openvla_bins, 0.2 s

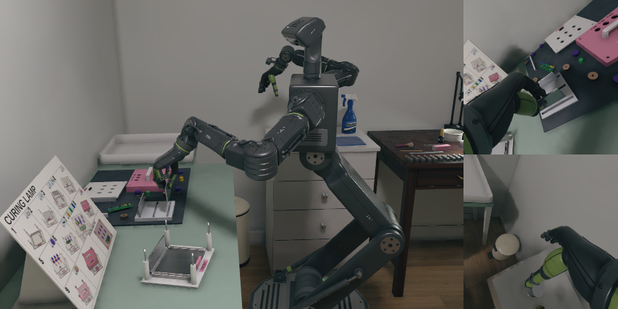R 183 -311 2229, 0 95 32, -63 -25 73, 96, tips 15 -12 123, 21 106 124, 4 106 125, -13 107 122, -28 104 102. L -215 103 1484, 2 95 31, 100 -3 3, 0, tips 15 -41 123, 24 -53 126, 6 -53 125, -10 -40 59, -21 -39 54. Base. Camera 661, -2 -95 -31

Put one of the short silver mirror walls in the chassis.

128 128 128 128 128 128 255 128 128 128 128 128 128 128 128 128 128 128 128 128 128 128 127 107 121 128 128 128 0 128 128 128 128 128 128 128 128 128 128 128 128 128 127 127 128 128 128
